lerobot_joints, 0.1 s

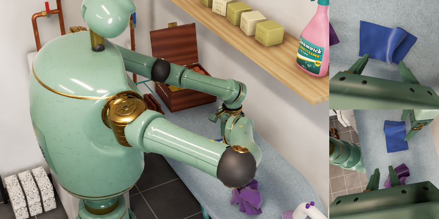R joints 107 67 -123 127 -103 53 -53, 368 -209 1009, 9 43 -90, 99 4 12, 26. L joints 64 -4 -69 63 91 -114 -86, 488 -46 930, 1 -2 -100, 4 100 -2, 84. Torso joints 402. Base. Camera -268 -1173 2016, 33 75 -58, 91 -41 -1
{"right_j1.pos": 107.2, "right_j2.pos": 66.6, "right_j3.pos": -123.4, "right_j4.pos": 127.4, "right_j5.pos": -102.7, "right_j6.pos": 53.0, "right_j7.pos": -52.7, "right_grip.pos": 23, "left_j1.pos": 64.1, "left_j2.pos": -3.8, "left_j3.pos": -69.2, "left_j4.pos": 62.7, "left_j5.pos": 90.7, "left_j6.pos": -113.9, "left_j7.pos": -85.5, "left_grip.pos": 76, "t1.pos": 402.3, "forward.pos": 0.0, "left.pos": 0.0, "turn_left.pos": 0.0}

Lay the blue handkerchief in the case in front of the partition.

{"right_j1.pos": 107.2, "right_j2.pos": 66.6, "right_j3.pos": -123.4, "right_j4.pos": 127.4, "right_j5.pos": -102.7, "right_j6.pos": 53.0, "right_j7.pos": -52.7, "right_grip.pos": 23, "left_j1.pos": 63.6, "left_j2.pos": -2.7, "left_j3.pos": -69.7, "left_j4.pos": 66.2, "left_j5.pos": 91.9, "left_j6.pos": -115.5, "left_j7.pos": -82.6, "left_grip.pos": 76, "t1.pos": 402.3, "forward.pos": 0.0, "left.pos": 0.0, "turn_left.pos": 0.0}
